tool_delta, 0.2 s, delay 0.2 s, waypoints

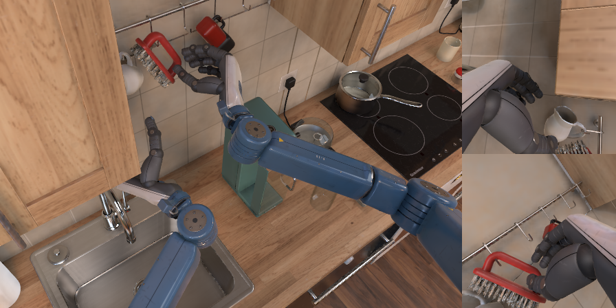R -70 724 825, -85 14 51, 45 -30 84, 25, tips 22 44 176, 30 90 178, 6 89 178, -18 90 173, -39 94 155. L -185 778 640, -19 -39 90, 88 -48 -2, 84, tips 21 -14 177, 30 -119 178, 6 -119 178, -18 -120 172, -40 -123 155. Camera 1330, 5 80 60, 100 -6 0

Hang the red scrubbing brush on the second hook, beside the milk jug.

R500464422502501501501t500501500i500499500m500500500r500500500l500500500 L500501500500500500501t500500500i500500500m500498500r500501500l500500500
